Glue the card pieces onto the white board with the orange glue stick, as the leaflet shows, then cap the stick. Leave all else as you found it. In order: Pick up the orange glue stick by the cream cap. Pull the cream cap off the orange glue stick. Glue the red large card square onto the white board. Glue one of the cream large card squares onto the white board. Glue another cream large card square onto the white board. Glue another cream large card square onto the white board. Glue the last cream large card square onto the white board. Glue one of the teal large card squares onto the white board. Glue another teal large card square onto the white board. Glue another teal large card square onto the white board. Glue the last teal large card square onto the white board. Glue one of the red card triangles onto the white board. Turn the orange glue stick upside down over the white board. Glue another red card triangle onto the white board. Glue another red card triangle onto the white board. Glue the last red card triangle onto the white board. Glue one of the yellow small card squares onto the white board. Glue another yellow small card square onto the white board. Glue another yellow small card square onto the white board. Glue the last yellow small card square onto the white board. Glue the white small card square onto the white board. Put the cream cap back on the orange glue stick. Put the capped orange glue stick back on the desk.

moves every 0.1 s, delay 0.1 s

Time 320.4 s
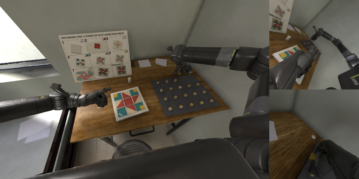C552 R579611374499600504592499538012t518528607i518565608m506545564r490542558l478542552e608541307 L469589298582510444444490417000t554400578i523453556m506463554r488465550l472463561e368550256 E490552

R460496470500481500500e500494499 L464500513497501508500
R459496470499481500500 L475499509498501505500
R457497469499481500500 L487499504
R456498468499481500500
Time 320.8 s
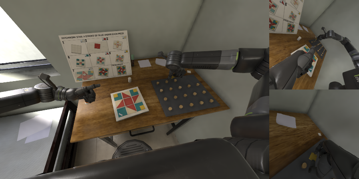C552 R561610361499600503577499564012t518528607i518565608m506545564r490542558l478542552e608539307 L454590304580516443446479418000t554400578i523453556m506463554r488465550l472463561e367544252 E490552

R456498467499481500500
R456498467499481500500e485495512
R455498467499481501500e480494514
R454498467499481501500e476495516
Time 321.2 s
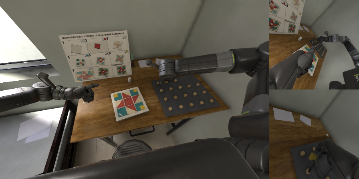C552 R545609349499600502560499580012t518528607i518564608m506545564r490542558l478542552e604538310 L453590304580517442446479419000t554400578i523453556m506463554r488465550l472463561e367544252 E490552

R454499467499481501500e473497517
R456500467500481500500e470498518
R456500467500481501500e466499517
R457500469500481501500e465499516
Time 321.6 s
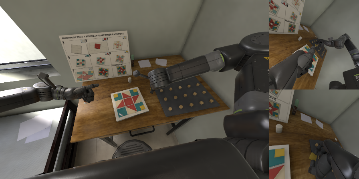C552 R525610335498600501534499594012t518528607i518564608m506545564r490542558l478542552e590537319 L453590304580516442446479419000t554400578i523453556m506463554r488465550l472463561e367544253 E490552

R458501469499481501500e465500515
R459501470499480501500e464501513
R461501471499481501500e464502511
R463501472500481501500e464502509
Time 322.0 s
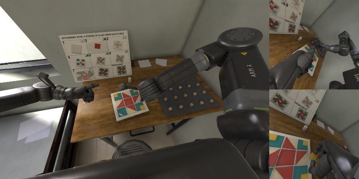C552 R507610323497600500507500600012t518528607i518564608m506545564r490542558l478542552e575537325 L453590304580516442446479419000t554400578i523453556m506463554r488465550l472463561e367544253 E490552

R466502474500481501500e468502507
R469502476500481501500e472502505
R471503478500481501500e476503504
R474503479500480501500e479502502
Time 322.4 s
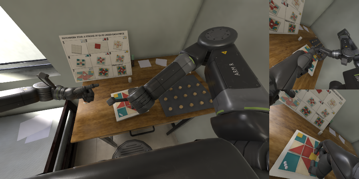C552 R495611314497600499484500599012t518528607i518564608m506545564r490542558l478542552e565538327 L453590304580516442446479419000t554400578i523453556m506463554r488465550l472463561e367544253 E490552

R477503482500480501500
R480504484500483501500
R482507486500486501500
R486507488500490501500
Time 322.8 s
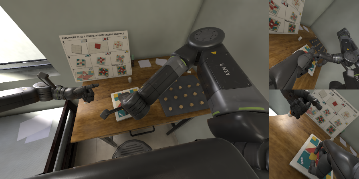C552 R484613306496600498457500590012t518528607i518564608m506545564r490542558l478542552e556539328 L454590304580516442446479419000t554400578i523453556m506463554r488465550l472463561e367544253 E490552

R492504493
R498500497500499501500
hold
hold
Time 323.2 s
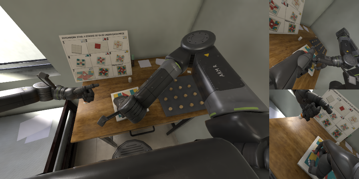C552 R481615303496600498451500587012t518528607i518565608m506545564r490542558l478542552e555540328 L454590304580516442446479419000t554400578i523453556m506463554r488465550l472463561e367544253 E490552

hold
hold
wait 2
R502500500 L502499500
R503500500 L503499500
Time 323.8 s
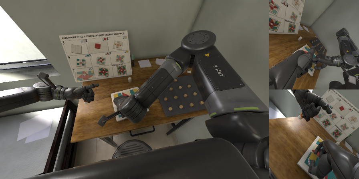C552 R481615303496600498451500587012t518528607i518565608m506545564r490542558l478542552e555541328 L454590304580516442446479419000t554400578i523453556m506463554r488465550l472463561e367544253 E490552

hold
hold
hold
R502505493499504502500
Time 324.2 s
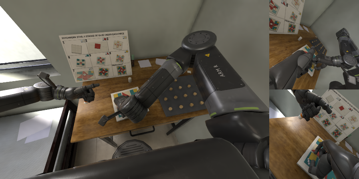C552 R481615303496600498451500587012t518528607i518565608m506545564r490542558l478542552e555541328 L454590305580516442446479419000t554400578i523453556m506463554r488465550l472463561e367544253 E490552

R503510488497507503500
R503511489498506503500e492514501
R502508495e495506501
hold
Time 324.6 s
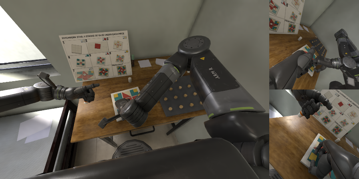C552 R481618300492600496457501590012t518528607i518565608m506545564r490542558l478542552e553545328 L454590305580516442446479419000t554400578i523453556m506463554r488465550l472463561e367544253 E490552

Rt499502499i501496498
Rt500501500i500499500
Rt500499500i500501500
Rt500498500i500502500
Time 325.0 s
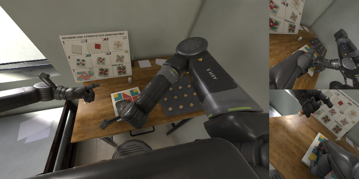C552 R481620300492600496458500591012t518528607i518565608m506545564r490542558l478542552e553546328 L454591305580516442446479419000t554400578i523453556m506463554r488465550l472463561e368544253 E490552

Rt500497500i500503500
Rt499496500i499506500m500499504r500500502l500499502
Ri499504500m500500506r500500504l500500503
Rm500500506r500499503l500498505
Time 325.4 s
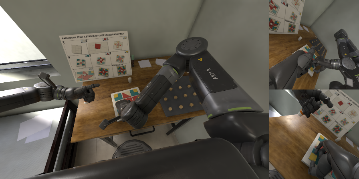C552 R481620300492600496458500591017t517524607i517569608m506544566r490542559l478541553e553546328 L454591305580516442446479419000t554400578i523453556m506463554r488465550l472463561e368544253 E490552

Rm500500506r500500502l500499503
R501498499m500499504r500500502
R501497499t501503500i501497500m500499504r500499505l501499503
R500497498t501509500i501491500
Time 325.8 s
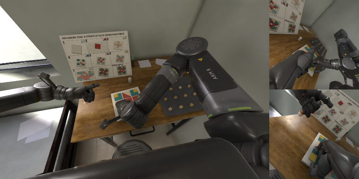C552 R481619300492600496458500591019t517523607i517570608m506544573r490541562l478540557e553546328 L454591305580516442446479419000t554400578i523453556m506463554r488465550l472463561e368544253 E490552

R499498497t501512500i502488500m500500501
R499498498i500494500
R500499499t500506499i500494499
R501502499t500496499i500498499
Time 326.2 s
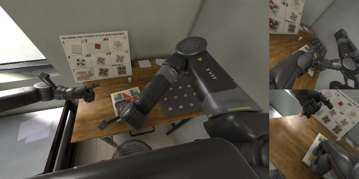C552 R481619300492600496458500591002t518535607i518560608m506543574r490540566l479539560e552545328 L454591305580516442446479419000t554400578i523453556m506463554r488465550l472463561e368544253 E490552

R501505499t500495499i501495498m500500497r500500498l500501498
R501505499t500498500i500499500m500501500r500501500l500501500
Rt500502501m500500501
Rt500503501r500500501l500500501
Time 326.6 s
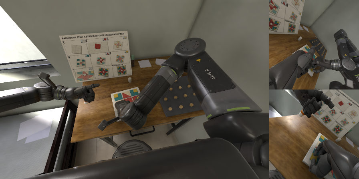C552 R481620300492600496458500591003t518532605i519557607m506544573r490540565l479540559e552547328 L454591305580516442446479419000t554400578i523453556m506463554r488465550l472463561e367544253 E490552

Rt500501501
Rt500502499i500498499m500500499r500499499l500500499
R501497500t500503499i500496499m500500497r500500497l501500497
R502489500
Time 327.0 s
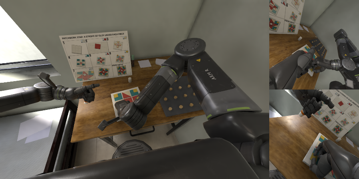C552 R481620300492600496458500591000t518535605i519557607m506543574r490540565l478540559e551547328 L454591305580516442446479419000t554400578i523453556m506463554r488465550l472463561e367544253 E490552

R506482502499502500500m500500497r500500497
R513481507500505499500t500500501i500503501m500500502r500500502l500500502
R520485512500510499500t500494501i499509501r500500502l500500502e518487499
R524489515500515499500t499488502i498515501m500500502e516489498
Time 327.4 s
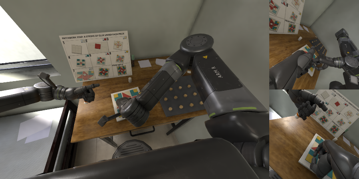C552 R485613303493600496464501593000t518536606i519557607m506543573r490540565l479540558e557542328 L454590305580516442446479419000t554400578i523453556m506463554r488465550l472463561e368544253 E490552

R527492517499518499500t499488501i498514500m500500501r500500502l500500501
R529494519499519499500t499490502r500500501
R533495522500520499500t500495500
R537495525500519498500
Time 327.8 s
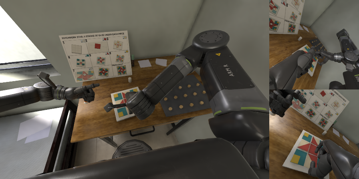C552 R496611310493600497489502599019t517523607i517571607m506543574r490540566l479540559e566540327 L454590305580516442446479419000t554400578i523453556m506463554r488465550l472463561e367544253 E490552

R541494527500519498500e538494491 L513499500501500499500
R543495529500520499500e540493488 L534499502502500496500
R545496529500519499500e541495485 L551498505503500493500
R547497531500519499500e545498483 L558498506504499491500
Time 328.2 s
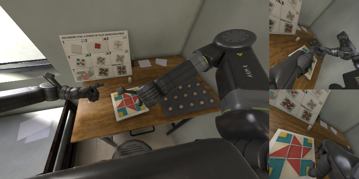C552 R513609322494600499516502599020t517522607i517571607m506543574r490540566l479540559e583538322 L465590306581514442444484418000t554400578i523453556m506463554r488465550l472463561e370546260 E490552

R548497532500519499500e542499480 L560498506504499490500
R547497532500518499500e539500479 L559498505504499489500
R547497531500518499500e537501478 L558499505505499489500
R546497531501518499500e533501479 L558499505506499488500
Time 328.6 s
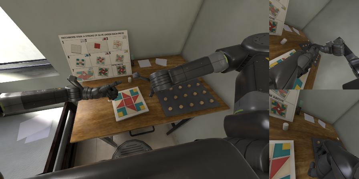C552 R531608335494600499541503591020t517522607i517571607m506543574r490540566l479540559e599538314 L488589308582505443443497418000t554400578i523453556m506463554r488465550l472463561e378558273 E490552

R547499531501517499500e528503479 L553504505505498487500
R546498532500517499500e524503481 L544509504505498487500
R547498532500517499500e519502483 L529510503504498490500
R546498531501517499500 L513505501
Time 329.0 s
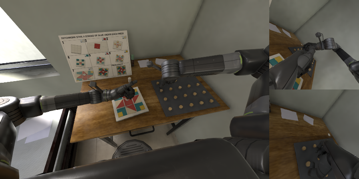C552 R550608349495600500562503579020t517522607i517571607m506543574r490540566l479540559e609539305 L506592310582496444444512418000t554400578i523453556m506463554r488465550l472463561e389575281 E490552

R545499531501517499500 L502501500501499498500
R545499531501518499500
R545500531501518499500 L499499498
R546500531501518499500e502501498
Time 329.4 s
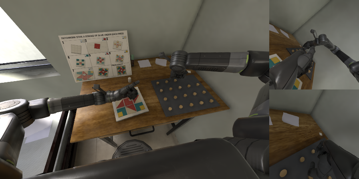C552 R569608362496600502579502561020t517522607i517571607m506543574r490540566l479540559e614541302 L507592311583495444445514417000t554400578i523453556m506463554r488465550l472463561e390577281 E490552

R546500531501519500500e499500501
R544500530501519500500e496500504
R542501529501520499500
R539501528501519499500 L499499499
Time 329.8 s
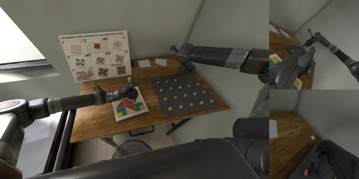C552 R587609375497600503592502538020t517522607i517571607m506543574r490540566l479540559e612541303 L507592310583495444445513417000t554400578i523453556m506463554r488465550l472463561e389577281 E490552

R537501526501519500500
R534502523501519500500
R531502521501520499500
R526502518501520499500
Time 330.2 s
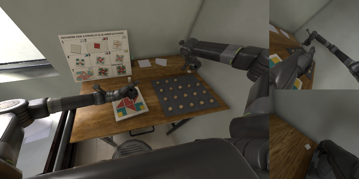C552 R601610385498600504599502512020t517522607i517571607m506543574r490540566l479540559e607543308 L507592310583495444445513417000t554400578i523453556m506463554r488465550l472463561e389577281 E490552

R523503516502517500500
R520506514501513500500e480506515
R516506510501509500500
R508502505
